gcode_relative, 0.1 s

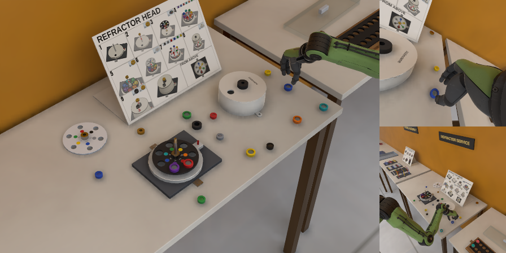R 481 -414 58, 0 0 -100, 59 -81 0, 38, tips 15 20 124, 23 73 125, 6 73 125, -10 40 66. Base. Camera 393 1119 1286, 19 -69 -70, -96 -28 1

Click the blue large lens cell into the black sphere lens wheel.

G91 G1 X0.0 Y-0.1 Z-9.2 A0.0 B0.0 C1.0 S37.8
